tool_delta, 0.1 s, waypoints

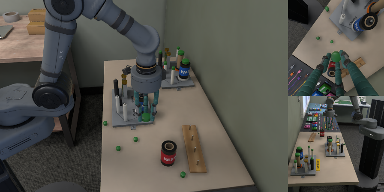R 10 574 606, 1 100 0, -4 0 100, 36. Base. Camera 718, 0 62 78, 100 0 0

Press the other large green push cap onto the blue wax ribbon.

R506600480499500500490 B500500500
